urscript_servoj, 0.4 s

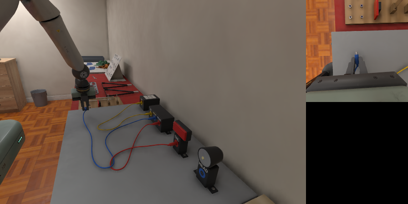R joints -38 34 6 118 27 20 -75, 364 367 51, -1 27 -96, 100 6 1, 11. Torso joints 517. Base. Camera 393 -506 424, 37 85 -37, 92 -38 4
servoj([-0.6703, 0.5872, 0.0987, 2.0559, 0.4661, 0.3539, -1.3128])
rq_move(230)
set_torso([0.517])
set_base([0.000, 0.000, 0.0000])

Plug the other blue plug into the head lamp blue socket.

servoj([-0.5555, 0.4622, 0.0415, 2.1593, 0.5386, 0.3801, -1.3244])
rq_move(255)
set_base([0.000, 0.000, -0.0001])
